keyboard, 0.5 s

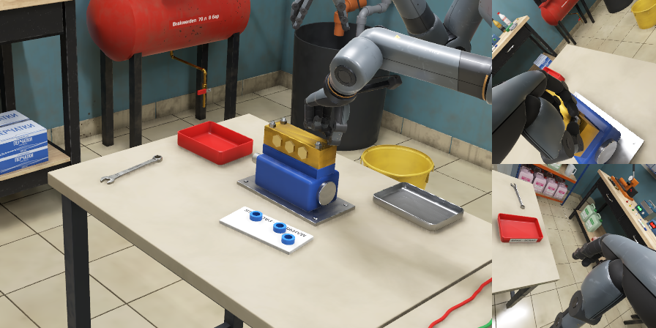R 208 525 1915, 0 100 0, -100 0 3, 96, tips 17 -13 122, 29 106 123, 6 107 125, -18 107 121. L 197 643 1485, 1 100 0, 37 0 -93, 0, tips 16 -34 107, 25 -57 109, 6 -44 72, -13 -40 64. Base. Camera 787, 2 43 90, 100 -5 0

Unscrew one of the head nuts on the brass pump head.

L> d1 s2 q54 x1 thumb 1 -3 -2 index 0 3 -2 middle 0 0 -4 ring 0 0 -4
